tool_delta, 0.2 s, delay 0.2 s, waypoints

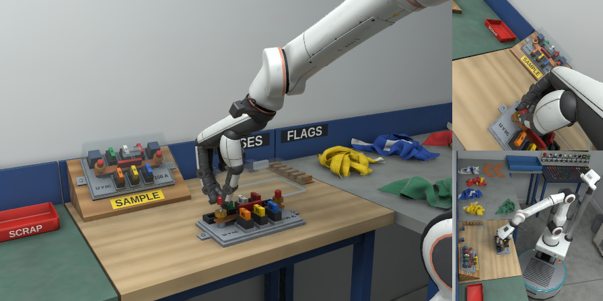R -16 327 873, -1 100 0, -76 0 65, 3, tips 20 54 177, 34 78 179, 9 78 177, -14 60 79, -31 59 72. Base. Camera 415, 0 26 97, 100 2 0

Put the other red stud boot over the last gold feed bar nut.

R499499510500500500497t504511497i498493498m500496498r500500500l501500500 B500500500
